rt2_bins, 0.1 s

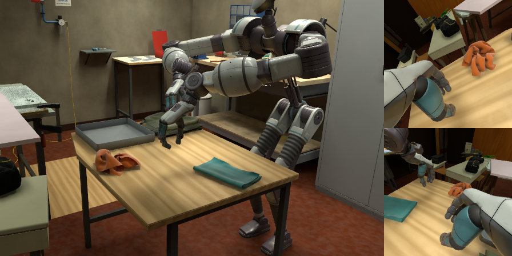R 604 -59 892, -13 44 -89, 98 20 -4, 40, tips 21 28 153, 30 88 154, 6 88 154. L 801 184 856, -5 -1 -100, -100 -7 5, 35, tips 21 -30 153, 29 -86 155, 6 -86 155. Base. Camera 1519 1389 1372, -53 -79 -31, -83 55 3

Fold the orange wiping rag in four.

0 130 125 129 133 128 127 169 128 128 128 128 128 128 128 128 128 142 124 126 128 127 126 180 128 128 128 128 128 128 128 128 128 128 128 128
